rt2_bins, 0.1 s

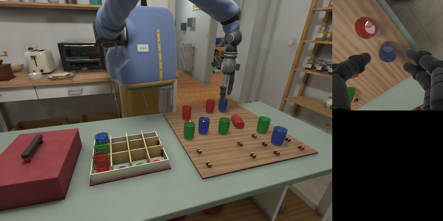R 550 251 110, 0 0 -100, -60 80 0, 67, tips 0 -45 176, 15 44 178, -15 44 178. Base. Camera 1199 -388 404, -82 39 -42, 42 91 1

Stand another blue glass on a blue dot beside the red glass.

0 128 128 120 128 128 128 157 128 135 128 128 122 128 128 121 128 128 128 128
